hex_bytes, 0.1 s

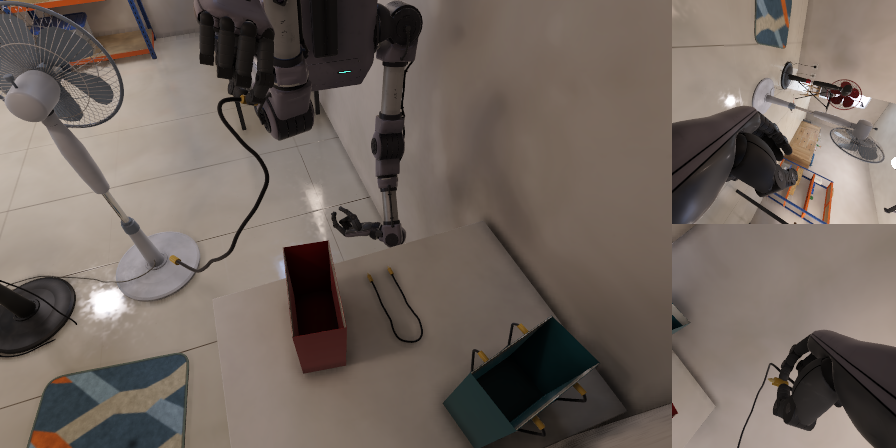R -115 248 379, -18 83 -53, 48 -40 -78, 0, tips 16 36 108, 21 54 109, 5 45 63, -12 43 56, -28 40 51. L -11 1006 850, -63 -49 60, 71 -67 21, 19, tips 15 -30 124, 22 -64 125, 5 -64 125, -11 -40 66, -27 -38 60. Base. Camera 1615, -1 78 62, 100 2 0

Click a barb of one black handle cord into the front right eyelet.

800800800800800800FFF800800800800800800800800800800800800800800800800800800800800800CB98008008008008008008008008008008008008008008007F18177B6
